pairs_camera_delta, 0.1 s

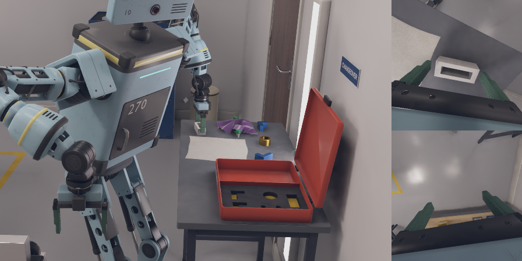R -308 262 1415, -5 93 36, 99 1 11, 110. L 20 -23 2422, -4 93 36, -19 -36 92, 110. Base. Camera 887, 4 -93 -36

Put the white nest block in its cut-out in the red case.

R: position x=+0 y=+0 z=+0 | L: position x=+0 y=+0 z=+0 grip=-40 | base forward=+0 left=+0 turn_left=+0.0
